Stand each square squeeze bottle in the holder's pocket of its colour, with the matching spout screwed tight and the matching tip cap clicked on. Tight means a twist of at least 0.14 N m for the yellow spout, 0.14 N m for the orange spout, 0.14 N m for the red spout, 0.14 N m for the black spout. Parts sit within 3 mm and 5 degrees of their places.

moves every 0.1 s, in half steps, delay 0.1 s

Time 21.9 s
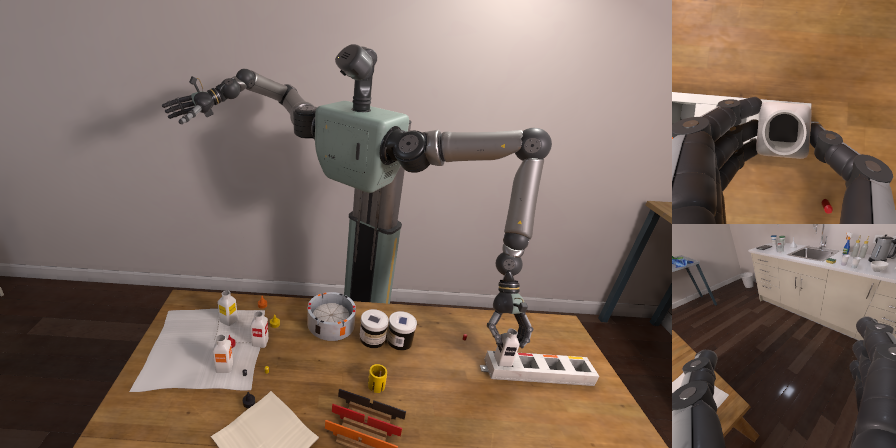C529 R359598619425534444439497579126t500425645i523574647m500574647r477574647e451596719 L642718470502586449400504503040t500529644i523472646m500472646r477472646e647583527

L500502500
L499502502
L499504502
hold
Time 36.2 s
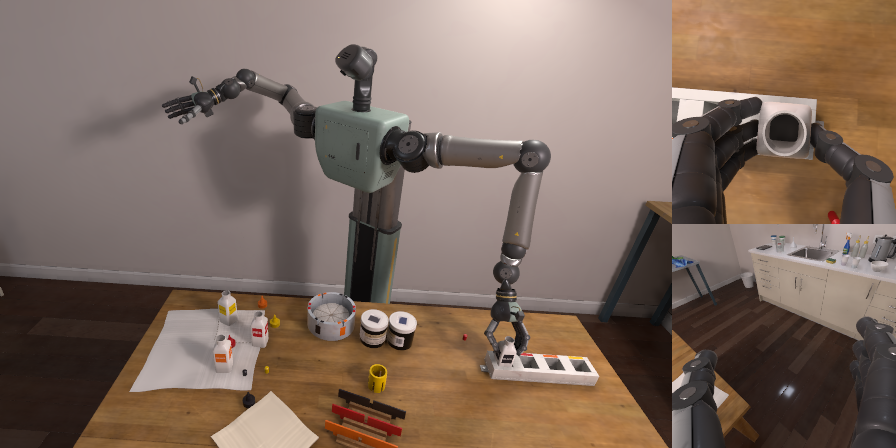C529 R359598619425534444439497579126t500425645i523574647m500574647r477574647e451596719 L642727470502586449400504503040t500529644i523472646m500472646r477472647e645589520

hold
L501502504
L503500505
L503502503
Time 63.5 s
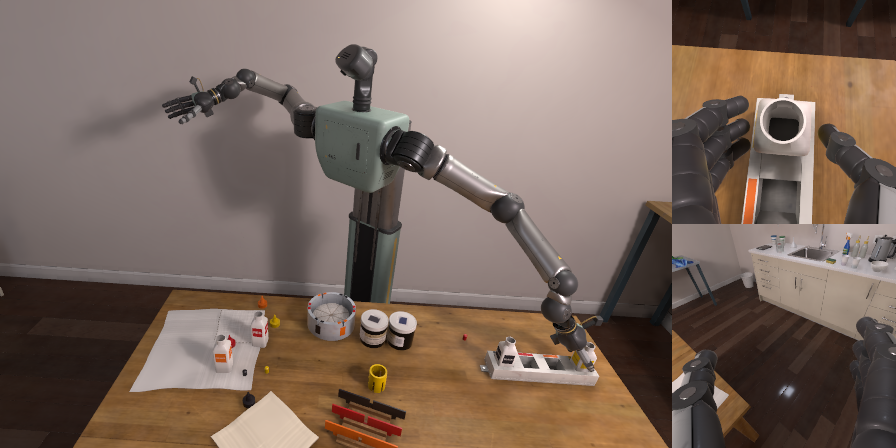C529 R359598619425534444439497579126t500425645i523574647m500574647r477574647e451596719 L701728465562579501496504400065t500542645i523459646m500459647r477459647e644636532

L489474501499502502500e506500516
L479450502499506502500e515486527
L452434501500520500500e524474546
L422428503500534500500
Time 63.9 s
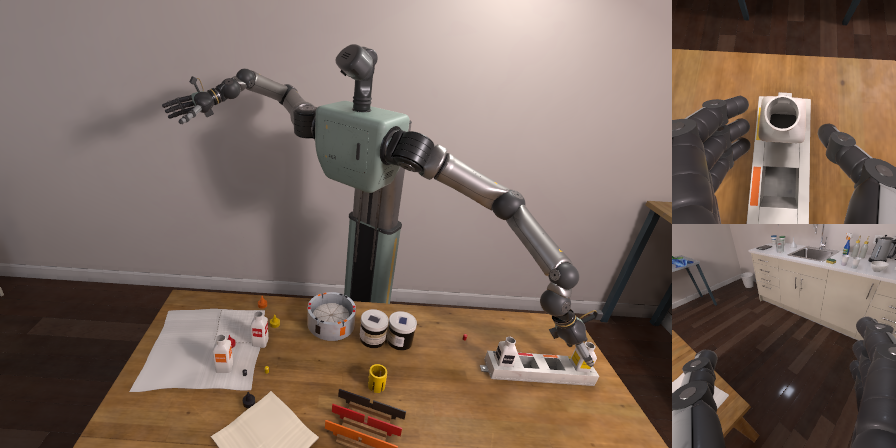C529 R359598618425534444439496579126t500425645i523574647m500574647r477574647e451596719 L697721465561579498492504400065t500542645i523459646m500459647r477459647e646635536

L403430504500542500500
L393440503502546501500
L387454502501546502500e512480547
L382468500501544502500e506492537
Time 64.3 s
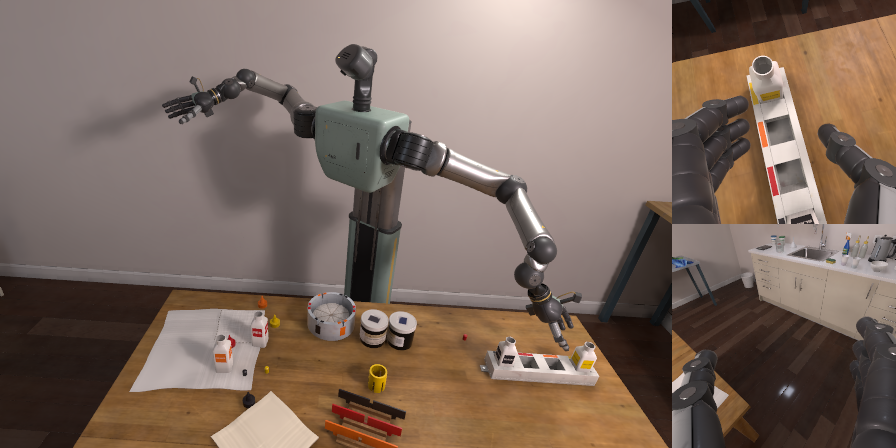C529 R359598619425534444439497579126t500425645i523574647m500574647r477574647e451596719 L676706466557579479461504408065t500542645i523459646m500459647r477459647e652628550

L380478499499540502500e504482516
L380486499499536502500e503478497
L376492498502534501500e508466471
L374496498502534501500
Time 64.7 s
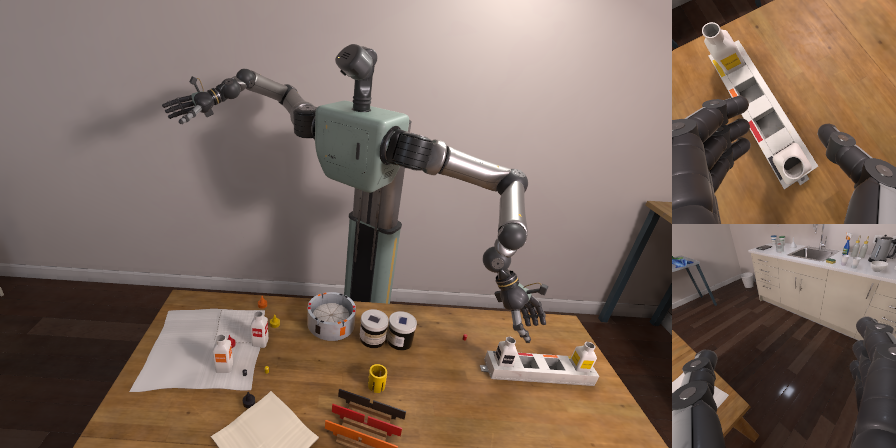C529 R359598619425534444439497579126t500425645i523574647m500574647r477574647e451596719 L649701466548579463436503423065t500542645i523459646m500459647r477459647e653624554

L375500500501534502500
L380500499501536502500e494498463
L378500499501538502500e490502456
L380500499501538502500e490496447
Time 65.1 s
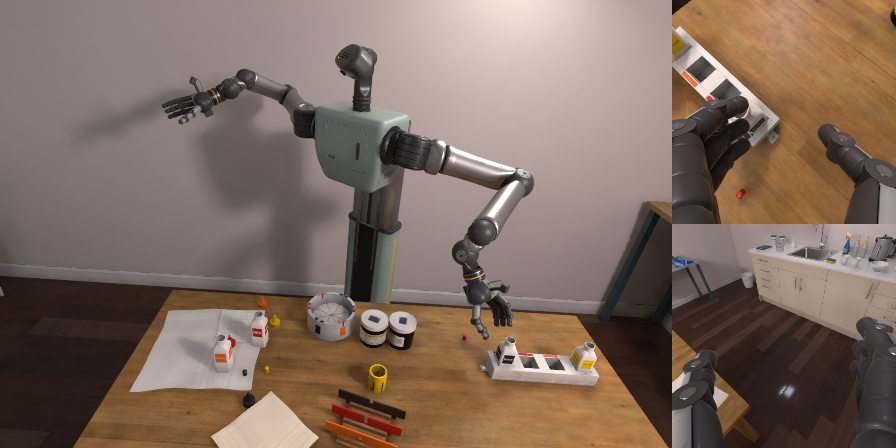C529 R359598619425534444439497579126t500425645i523574647m500574647r477574647e451596719 L622701465537580452418504443065t500542645i523459646m500459647r477459647e653620545

L378500499499540502500e484464425
L380498497500540500500e473438397
L380500499502538501500e458440382
L375500500501538502500e447462392
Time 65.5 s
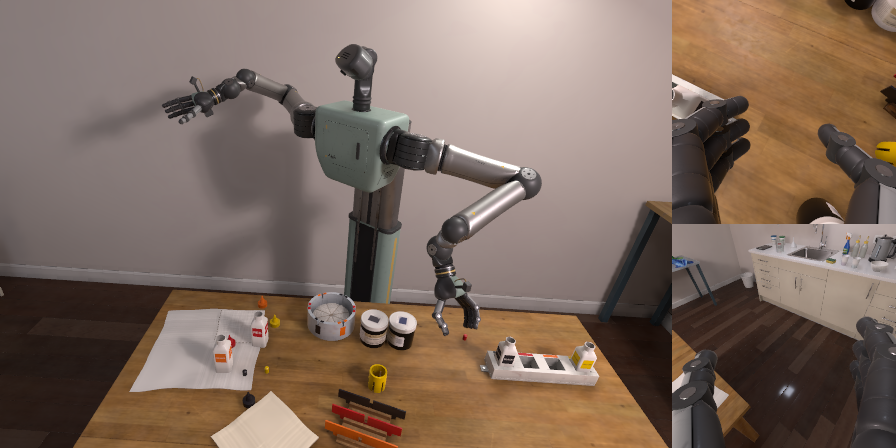C529 R359598619425534444439497579126t500425645i523574647m500574647r477574647e451596719 L595701465521580443405504470065t500542645i523459646m500459647r477459647e649613527

L375500500501540502500e445480408
L380498499501540502500
L379500501502540501500
L380498499502538501500
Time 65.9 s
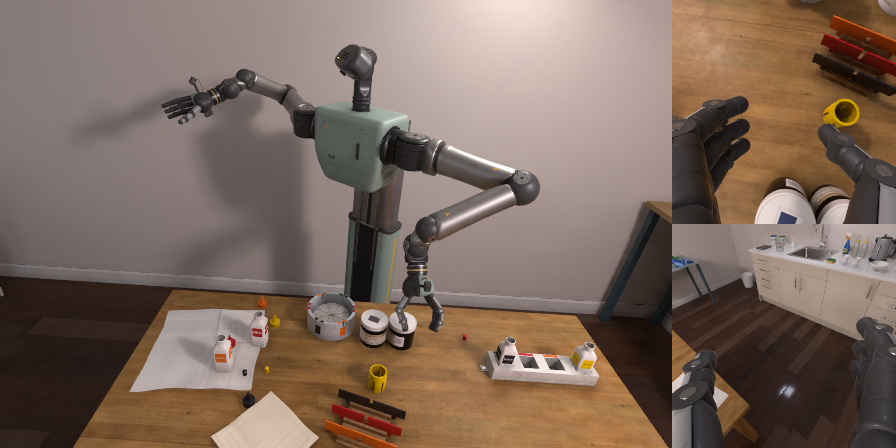C529 R359598619425534444439497579126t500425645i523574647m500574647r477574647e451596719 L567701465503581441400503500065t500542645i523459646m500459647r477459647e636607505

L380498497501538502500
L378498499501538502500
L382498500500538500500
L382498500500540500500
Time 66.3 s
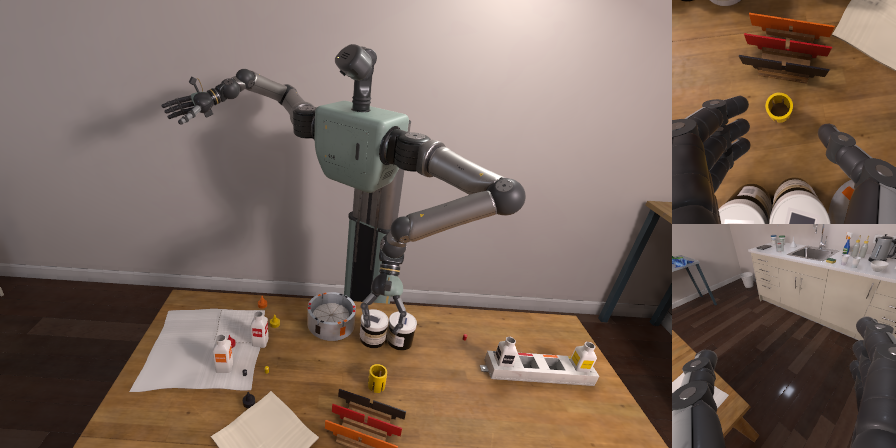C529 R359598619425534444439497579126t500425645i523574647m500574647r477574647e451596719 L539701465485581443404503529065t500542645i523459646m500459647r477459647e619607490

L380500499502540501500
L382500498502538501500e425496462
L380500497501538502500e423494470
L380500497501538502500
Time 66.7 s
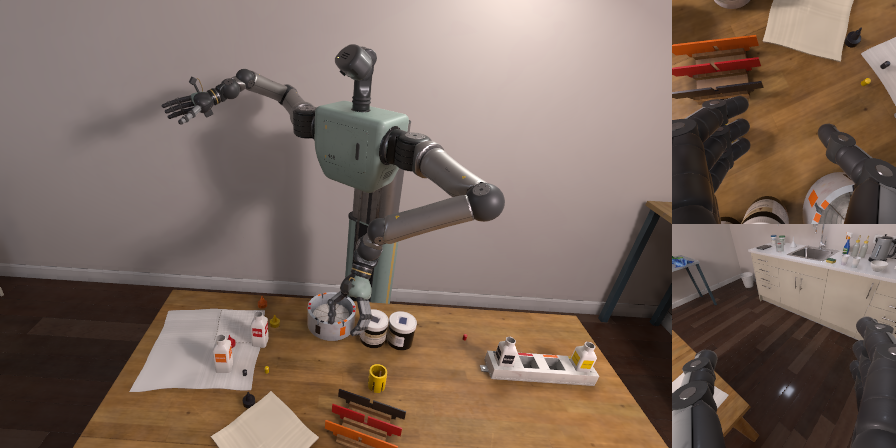C529 R359598619425534444439497579126t500425645i523574647m500574647r477574647e451596719 L512702465470582450417503556065t500542645i523459646m500459647r477459647e602608481

L382502498500538500500
L384504499500538500500
L382506498502540501500e416500487
L380506497501540502500e410490489
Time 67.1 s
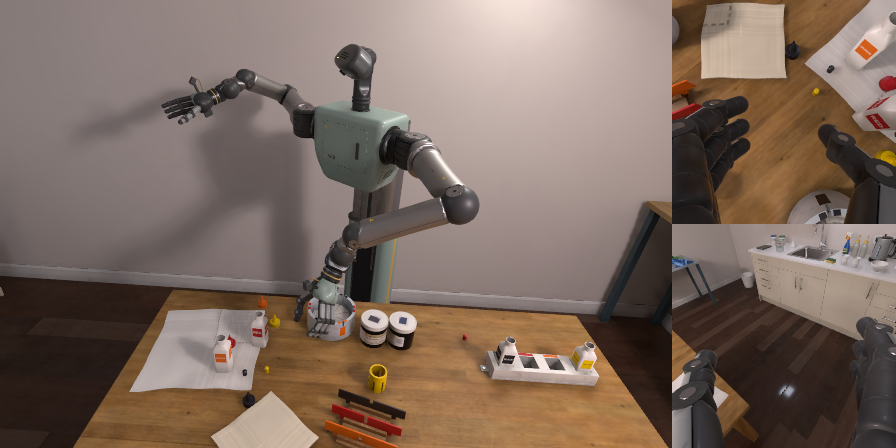C529 R359598619425534444439497579126t500425645i523574647m500574647r477574647e452596720 L485703465457582462437503577065t500542645i523459646m500459647r477459647e584608476

L383506496501540502500e412496494
L383506496500540500500
L380508497500540500500
L380508497502538501500
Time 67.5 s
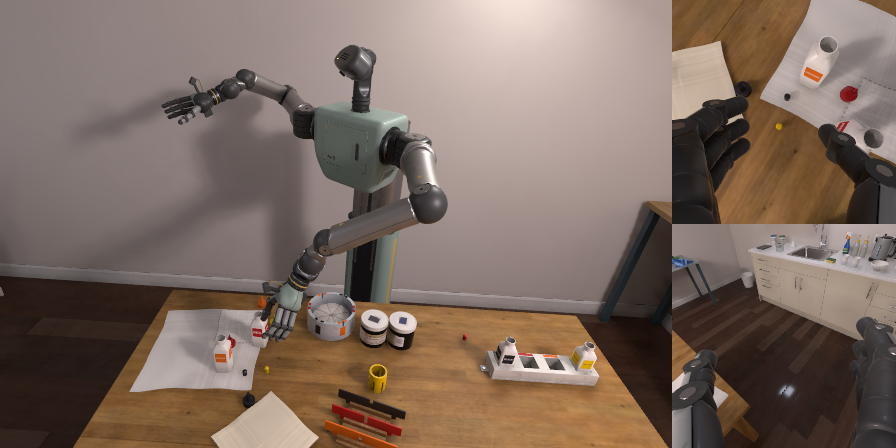C529 R359598619425534444439497579126t500425645i523574647m500574647r477574647e451596719 L457705465448582477463503593065t500542645i523459646m500459647r477459647e564607474

L387510497502536501500
L391512496500534500500e385506532
L414514497500530500500e403506535
L442512498499524502500e427508529
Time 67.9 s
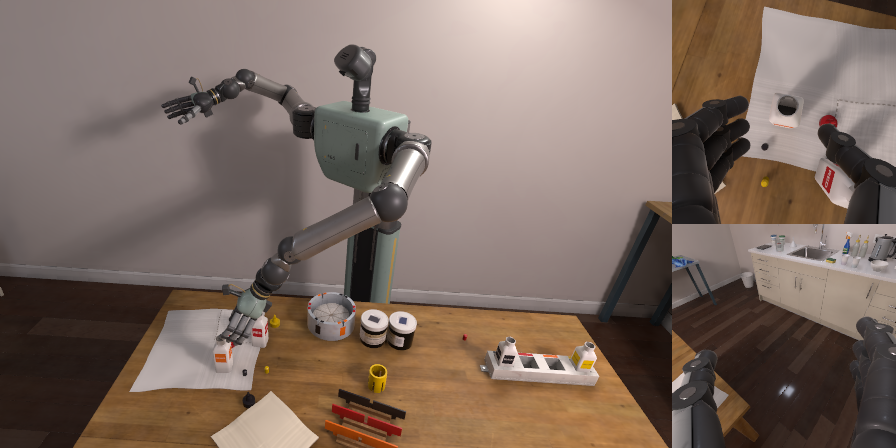C529 R359598619425534444439497579126t500425645i523574647m500574647r477574647e452596720 L432708465444583493490502600065t500542645i523459646m500459647r477459647e540610479

L473512499499514502500e457508519
hold
hold
hold
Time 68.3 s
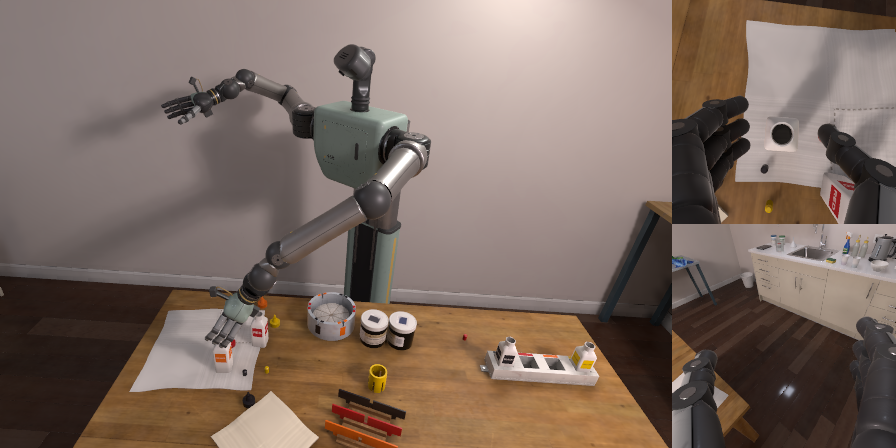C529 R359598619425534444439497579126t500425645i523574647m500574647r477574647e452596720 L426710465443582498499502600065t500542645i523459646m500459647r477459647e530611484

hold
hold
hold
L506498500
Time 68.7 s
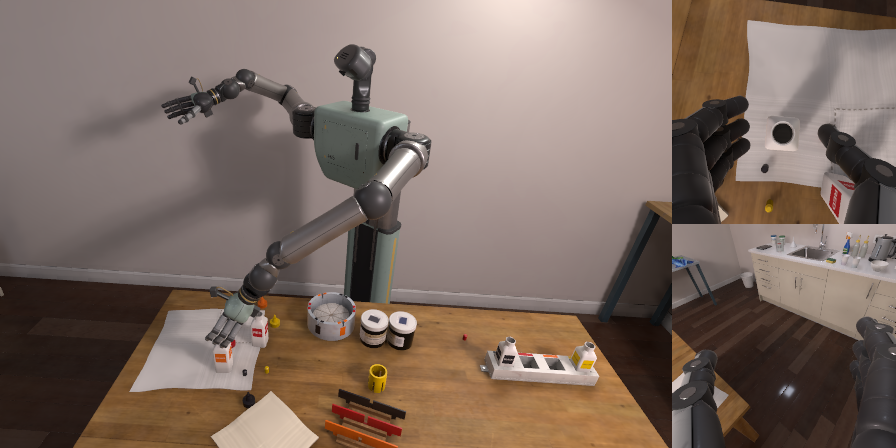C529 R359598619425534444439497579126t500425645i523574647m500574647r477574647e452596720 L426710465443582498499502600065t500542645i523459646m500459647r477459647e530611483

hold
hold
hold
hold
L504516501t500497500i500503500m500503500r500503500
